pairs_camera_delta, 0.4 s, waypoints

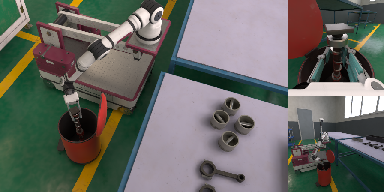R -404 120 1602, 35 86 -37, -92 26 -28, 32. Camera 1807, 9 -58 -81

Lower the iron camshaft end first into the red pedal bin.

position x=-21 y=-28 z=+30 rotation rx=-5.0 ry=+2.3 rz=-2.0 grip=-32
